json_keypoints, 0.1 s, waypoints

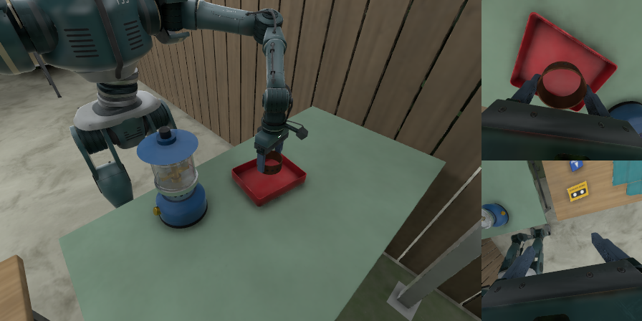R 322 -446 453, 0 0 -100, 0 -100 0, 110. L 490 262 86, 0 0 -100, 14 -99 0, 80. Base. Camera 857 -179 570, -58 50 -65, 65 76 0
{"right": {"points": [322.4, -446.2, 573.4, 322.4, -381.2, 453.4, 322.5, -511.2, 453.5]}, "left": {"points": [489.8, 261.5, 206.2, 496.7, 212.3, 86.1, 482.6, 311.2, 86.3]}, "base": [0.0, 0.0, 0.000]}

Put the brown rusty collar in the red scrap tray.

{"right": {"points": [322.5, -446.2, 573.4, 322.5, -381.2, 453.3, 322.5, -511.2, 453.4]}, "left": {"points": [489.2, 259.5, 146.2, 496.7, 213.4, 26.5, 483.1, 304.5, 25.9]}, "base": [-0.3, 0.0, 0.000]}
